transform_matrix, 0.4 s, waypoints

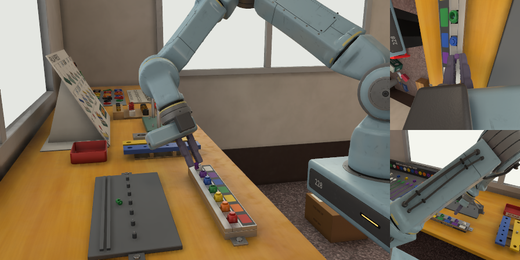R 464 -65 64, -32 40 -86, 94 22 -25, 8. Base. Camera 626 693 321, -20 -95 -24, -98 21 -1
matrix: -0.091 0.941 -0.325 0.464 0.891 0.223 0.395 -0.065 0.444 -0.253 -0.859 0.064; gripper: 0.008
base: 0.000 0.000 0.000

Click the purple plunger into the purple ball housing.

matrix: -0.612 0.725 -0.316 0.448 0.647 0.689 0.327 -0.081 0.455 -0.004 -0.890 0.058; gripper: 0.000
